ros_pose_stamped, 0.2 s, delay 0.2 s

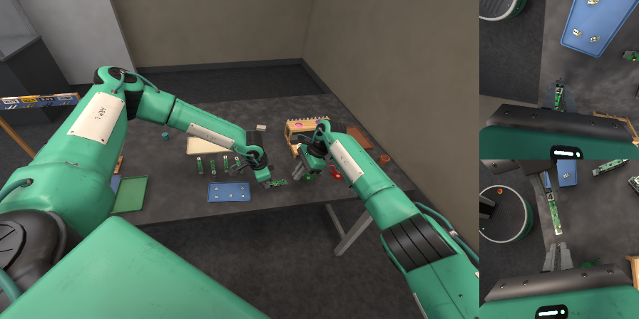R 678 120 111, -22 26 -94, 78 62 -1, 8. L 605 208 87, 19 -23 -95, 75 66 -1, 14. Camera 127 44 725, 60 35 -72, 50 -86 0
right_pose: {position: {x: 0.6778, y: 0.1199, z: 0.1107}, orientation: {x: -0.430, y: -0.886, z: -0.072, w: 0.159}}
right_gripper: {position: 0.0078}
left_pose: {position: {x: 0.6054, y: 0.2084, z: 0.0867}, orientation: {x: 0.408, y: 0.900, z: -0.067, w: 0.136}}
left_gripper: {position: 0.0138}

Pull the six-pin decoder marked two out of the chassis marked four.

right_pose: {position: {x: 0.6947, y: 0.0680, z: 0.1449}, orientation: {x: -0.543, y: -0.821, z: -0.095, w: 0.147}}
right_gripper: {position: 0.0003}
left_pose: {position: {x: 0.6037, y: 0.2385, z: 0.1042}, orientation: {x: 0.236, y: 0.965, z: -0.043, w: 0.107}}
left_gripper: {position: 0.0001}
